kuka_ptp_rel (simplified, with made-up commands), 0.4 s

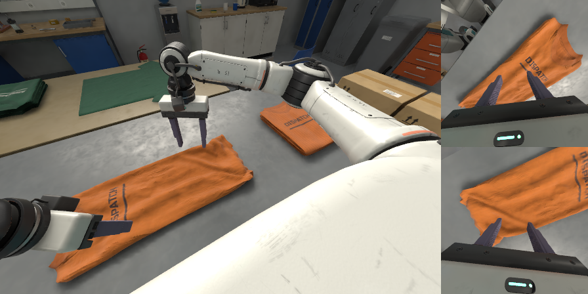R joints 83 26 -78 86 -92 99 -90, 488 -110 142, -8 4 -100, 51 86 -1, 72. L joints 84 56 -82 141 -101 86 52, 335 155 142, 20 -13 -97, 55 84 0, 70. Torso joints 363. Base. Head -28 50. Camera 138 -36 528, 57 -30 -77, -47 -88 0

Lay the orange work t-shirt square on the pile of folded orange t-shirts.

R: PTP_REL {A1 0.89, A2 -13.44, A3 -2.52, A4 -15.34, A5 -3.20, A6 -2.41, A7 -14.70}
R: GRIP(76.2)
L: PTP_REL {A1 -0.55, A2 -18.86, A3 -3.08, A4 -5.53, A5 -5.38, A6 5.48, A7 26.09}
L: GRIP(75.8)
SET_torso({t1 -2.4})
